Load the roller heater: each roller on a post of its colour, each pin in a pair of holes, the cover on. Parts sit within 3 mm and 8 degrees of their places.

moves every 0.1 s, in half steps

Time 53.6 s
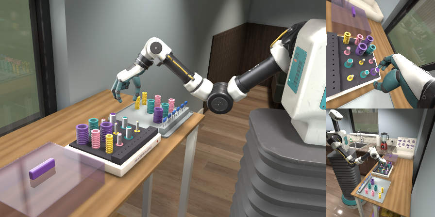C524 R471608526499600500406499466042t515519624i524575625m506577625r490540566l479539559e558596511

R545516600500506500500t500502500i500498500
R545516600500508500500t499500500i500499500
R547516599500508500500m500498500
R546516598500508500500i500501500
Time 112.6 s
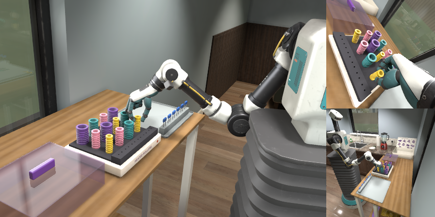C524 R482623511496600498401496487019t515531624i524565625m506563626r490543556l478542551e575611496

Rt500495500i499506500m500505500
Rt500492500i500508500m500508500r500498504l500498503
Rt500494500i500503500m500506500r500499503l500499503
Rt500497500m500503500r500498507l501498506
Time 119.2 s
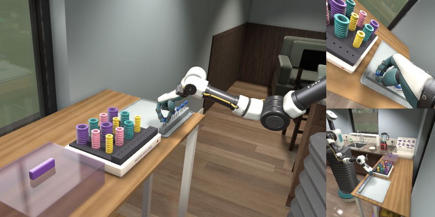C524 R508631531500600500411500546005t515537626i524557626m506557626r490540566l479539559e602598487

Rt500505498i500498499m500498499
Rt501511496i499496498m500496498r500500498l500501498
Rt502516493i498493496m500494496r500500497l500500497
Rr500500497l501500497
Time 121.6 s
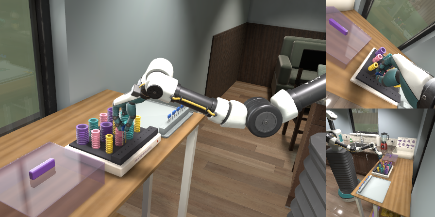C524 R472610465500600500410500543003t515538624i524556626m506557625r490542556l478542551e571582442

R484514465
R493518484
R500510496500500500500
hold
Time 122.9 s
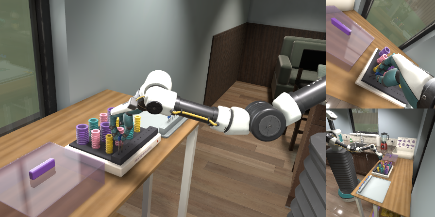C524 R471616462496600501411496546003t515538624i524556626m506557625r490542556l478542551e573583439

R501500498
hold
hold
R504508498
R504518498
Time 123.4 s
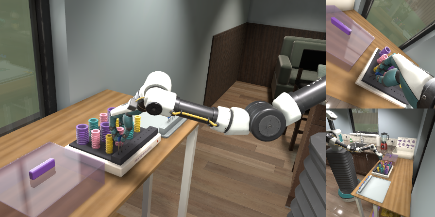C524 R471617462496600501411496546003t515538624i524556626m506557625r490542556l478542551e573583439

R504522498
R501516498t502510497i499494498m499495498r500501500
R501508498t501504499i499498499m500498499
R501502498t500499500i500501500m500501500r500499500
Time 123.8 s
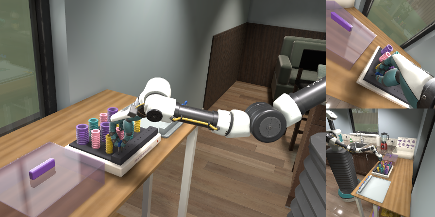C524 R471622462497600501411497546004t515538624i524556626m506557625r490543556l478542551e573584439

Rt500497500i500503500m500503500r500499500
Rt500495500i500505500m500505500
Rt500494500i500505500m500505500r500499504l500498504
Rt500496500m500503500l500499503
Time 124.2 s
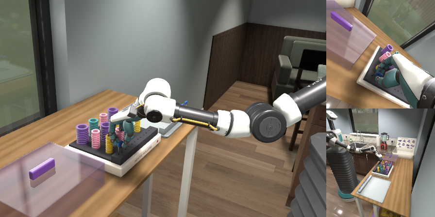C524 R471622462497600501411497546014t515533625i524561625m506562625r490541557l478541551e573584439

Ri500501500r500499507l501498506
Rl501500503
Rr500500504l500500503
R502486497l500500502
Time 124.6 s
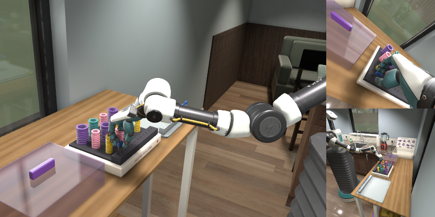C524 R471622462497600501411497546016t515531624i524563626m506563625r490540564l479540557e573584439

R502470497r500500502
R505444503
R511420513t500499500i500501500m500501500l500500501
R522426537t500498500i500502500m500502500
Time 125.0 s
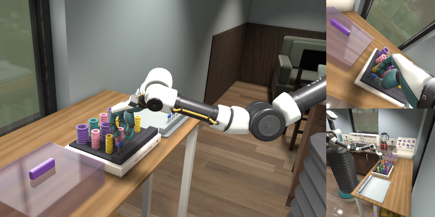C524 R472612463496600501411496546017t515531624i524563626m506563625r490540566l478540558e572583439

R538456565499500497500
R550490587l501499501
R553508593
R553514593
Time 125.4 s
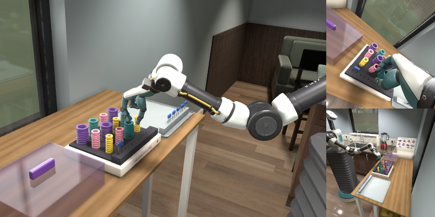C524 R481608480497600500411497546020t515529624i524564626m506565625r490540566l479539560e576588449

R553514591501500498500
R551514589
R552516592
R552516592
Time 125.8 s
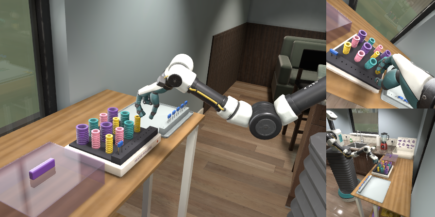C524 R491612500498600501411498546020t515529624i524565626m506565625r490540566l479539560e584594464

R552516592498500499500
R552516592499500497500
R552514592
R553514591
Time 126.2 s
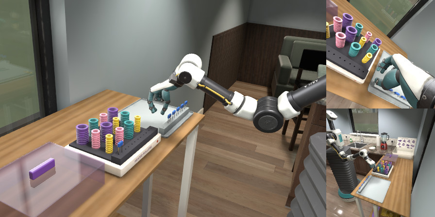C524 R500616517499600500411499546020t515529624i524565626m506565625r490540566l479539560e593596480

R553514591
R550518584
R541520572
R527520547
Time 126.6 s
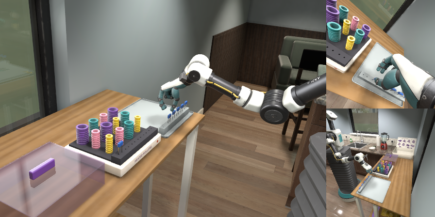C524 R512621538500600500411500546020t515529624i524565626m506565625r490540566l479539560e603594494

R513520522500500500500
R505516503
hold
hold
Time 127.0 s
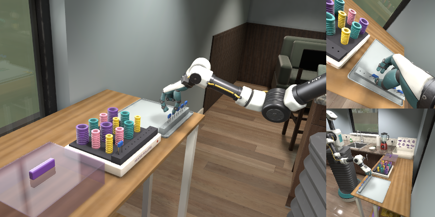C524 R513624541500600500411500545020t515529624i524565626m506565625r490540566l479539560e605594495

hold
R504512498
R504526498t500506500i500494500m500495500
R504530498
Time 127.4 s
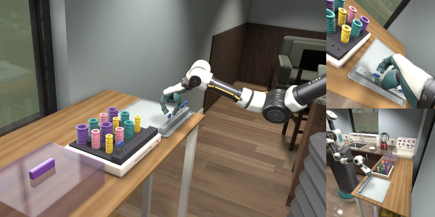C524 R513627541500600500411500546018t515530625i524563626m506564625r490540566l479539560e606594494

R501522498i500494500m500495500
R501512498t500505500i500494500m500495500
Rt500505500i500494500m500495500
Rt500505500i499493500m500495500
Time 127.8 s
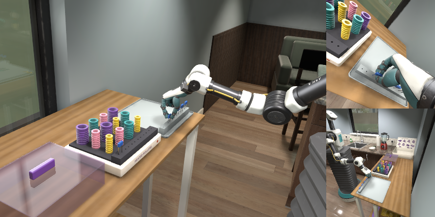C524 R513631541500600500411500546005t515536625i525556626m506557626r490540566l479539560e606595494

Rt500503499i499497499m500499499
Rt501509497i498495498m500497498r500500499l500500499
Rt501514495i498492496m499494497r500500497l500500497
Rt502516494i498493496m499494497l501500497
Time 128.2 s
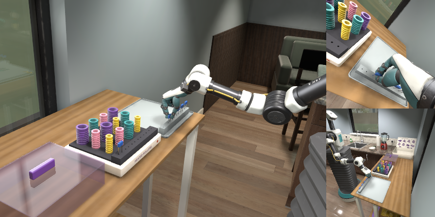C524 R513631541500600500411500546004t515536625i524554627m506556625r490540565l479539559e606595494

Rr500500497
R502494497r500500497l501501497
R502478497i499492496m500495498
R500458496t501514495r500500497l500500498
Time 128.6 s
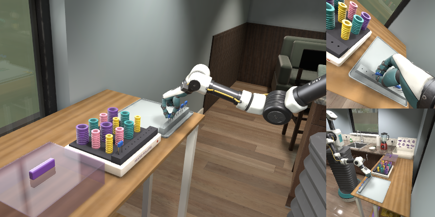C524 R513630541500600500411500546003t515537624i524556626m506556625r491540561l480540555e606595494

R496430488r500500497l500500498
R488414474
R473426444
R458458416t502514495r499501498l500501498
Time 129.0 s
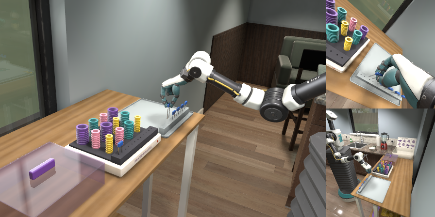C524 R510616536499600500411499546003t515537624i525555625m506556625r491540558l479540553e602593493

R450480402499498497500
R446484400
R446486400500498500500m500494497r500502499l500501499
R450486402
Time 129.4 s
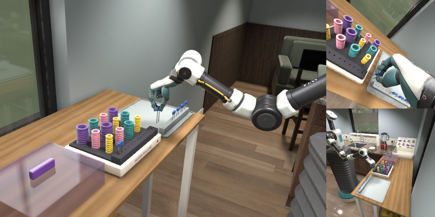C524 R499613515500600500411500545003t515537624i525555625m506556625r490541557l479541551e590594477

R452488403
R449486399500498500500
R448486401
R447486398
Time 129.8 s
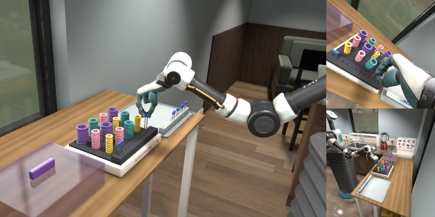C524 R488611495500600500410500544003t515537624i525555625m507556625r490542556l478541551e580591460

R448488401
R453490408502498501500
R461496422
R473506441
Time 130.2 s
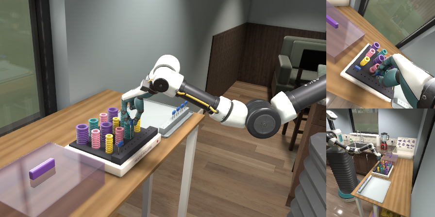C524 R478609476500600500410500543003t515537624i525555625m507556625r490542556l478541551e574585447

R484514465
R495518485
R500512496
hold
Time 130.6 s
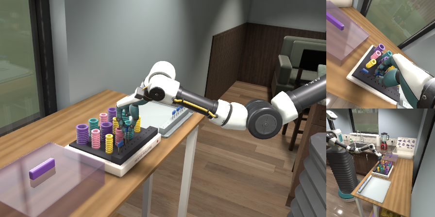C524 R475613471500600500410500543003t515537624i525555625m507556625r490542556l478541551e573585445

R502496497
hold
hold
R502498497500502500500
R501500498502504501500t503514495
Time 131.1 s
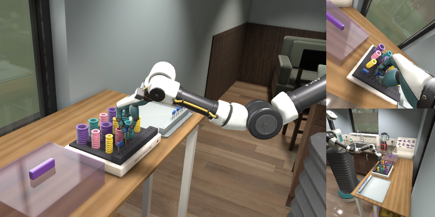C524 R475613471500600500410500543003t515537624i525555625m507556625r490542556l478541551e573585444

R502500497503506499500
R502500497504506500500
R502500497504506500500
R504504498504506500500
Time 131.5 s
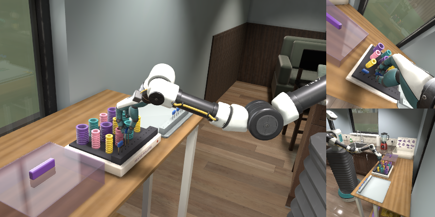C524 R475614471500600503412499547003t515537624i525555625m507556625r490542556l478541551e573585443

R504504498503506499500
R502504497503506499500
R501504498
R501506498
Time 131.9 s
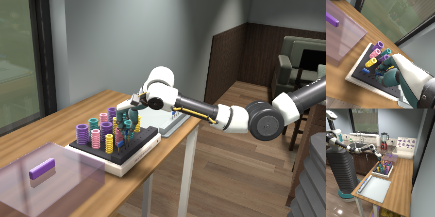C524 R475616471500600505414498550003t515537624i525555625m507556625r490542556l478541551e573585442

R503504499
R504500498
hold
hold
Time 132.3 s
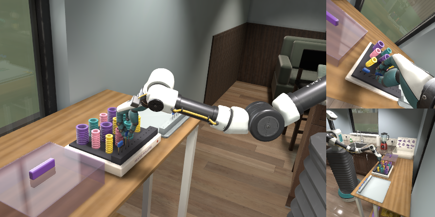C524 R475617471500600505414498550003t515537624i525555625m507556625r490542556l478541551e574585442

R502508497
R502518497
R501522498
R501516498t502511496i498494498m499495498
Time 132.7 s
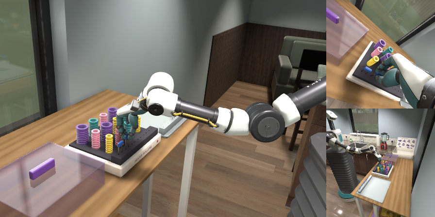C524 R475620471500600505414498550003t515537624i525555625m507556625r490542556l478541551e574586442

R503510499t501504499i499498499m500498499
Rt500499500i500501500m500501500
R502498497t500497500i500503500m500503500
R502496497t500495500i500505500m500505500
